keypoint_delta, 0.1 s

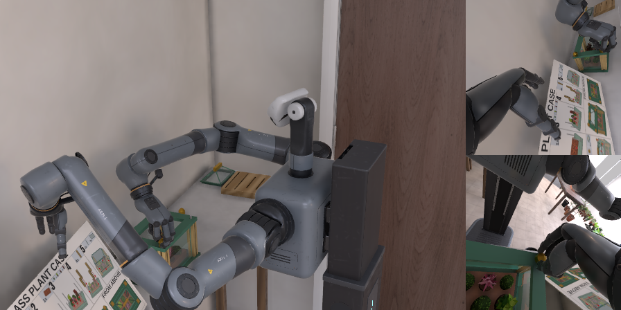R -223 845 1378, 0 100 1, 67 1 -75, 15, tips 14 30 123, 25 61 125, 6 61 124, -13 40 62. L -422 682 1122, 0 100 1, 37 1 -93, 96, tips 17 13 122, 29 -106 123, 6 -107 125, -18 -107 121. Camera 1015, -1 39 92, 100 3 0

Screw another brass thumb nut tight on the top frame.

R500500500516501493482500507t507537482i498479491m500481490r500500498 L500500500499501499500501500
